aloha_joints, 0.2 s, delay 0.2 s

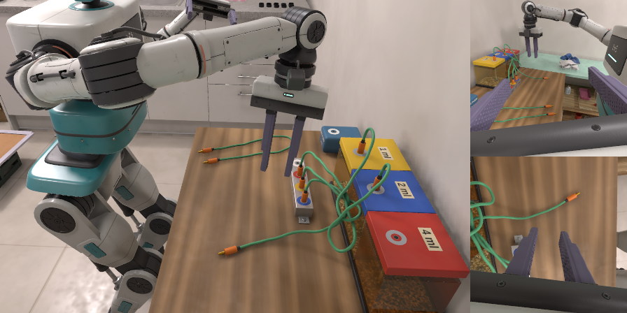R joints 114 38 -106 76 -76 102 -42, 517 -290 182, -9 -15 -99, -98 20 5, 36. L joints -8 51 46 115 -37 89 -33, 312 279 306, 19 -98 -7, -95 -20 24, 128. Torso joints 311. Base. Camera 482 -857 603, -7 81 -58, 100 9 1
[-0.145, 0.887, 0.797, 2.011, -0.641, 1.554, -0.584, 1.00, 1.986, 0.656, -1.856, 1.333, -1.319, 1.783, -0.740, 0.28, 0.311, 0.000, 0.000, 0.000]

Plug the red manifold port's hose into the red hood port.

[-0.145, 0.886, 0.796, 2.011, -0.641, 1.555, -0.585, 1.00, 1.954, 0.575, -2.001, 1.187, -1.227, 1.878, -0.399, 0.28, 0.312, 0.000, 0.000, 0.000]
